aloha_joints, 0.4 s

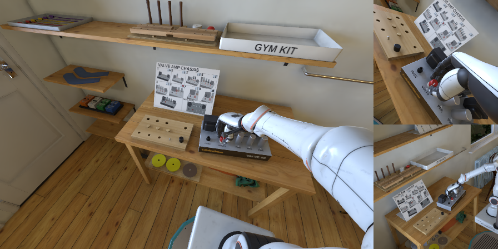R joints -9 -9 134 33 27 -64, 502 151 96, 2 2 -100, 83 55 3, 22, tips 21 42 176, 34 85 178, 9 87 178, -14 62 79, -31 60 72. Torso joints 434. Base. Head 19 47. Camera 16 182 680, 64 22 -73, 32 -95 0
[-0.161, -0.154, 2.343, 0.576, 0.480, -1.114, 0.16, 0.021, 0.042, 0.176, 0.034, 0.085, 0.178, 0.009, 0.087, 0.178, -0.014, 0.062, 0.079, -0.031, 0.060, 0.072, 0.434, 0.000, 0.000, 0.000, 0.329, 0.824]

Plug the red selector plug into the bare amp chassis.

[-0.159, -0.154, 2.344, 0.581, 0.480, -1.121, 0.29, 0.021, 0.035, 0.176, 0.033, 0.096, 0.178, 0.009, 0.096, 0.178, -0.014, 0.059, 0.087, -0.030, 0.057, 0.079, 0.434, 0.000, 0.000, 0.000, 0.328, 0.824]
